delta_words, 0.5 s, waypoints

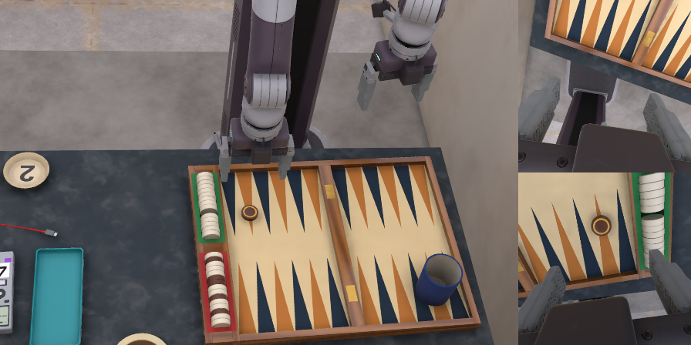R 117 1228 921, 0 100 0, -99 0 -12, 94. L 348 1112 1018, 0 100 0, -96 0 -28, 94. Camera 2198, 8 80 60, 99 -10 0

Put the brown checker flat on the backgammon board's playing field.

done
